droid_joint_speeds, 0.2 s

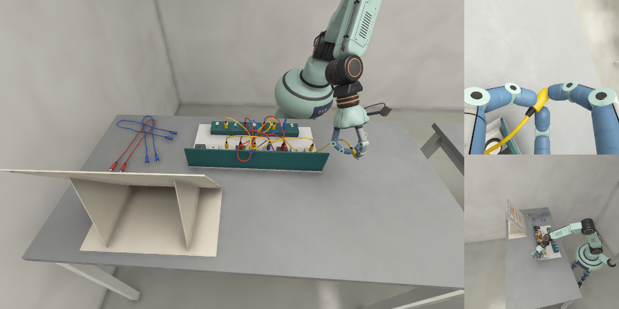R joints 49 19 105 60 34 -11, 446 -375 175, 60 -8 -80, 5 -99 14, 15, tips 0 -15 132, 15 8 140, -12 8 132. Torso joints 255. Base. Camera 644 -931 688, -58 34 -74, 52 85 -2

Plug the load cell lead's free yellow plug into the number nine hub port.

[0.50, -0.27, 0.14, -0.17, 0.51, 0.81, 1.00, 0.000, 0.000, 0.000, 0.000, 0.000, 0.000, 0.000, 0.000, 0.000, 0.000, 0.000, 0.000, 0.00]
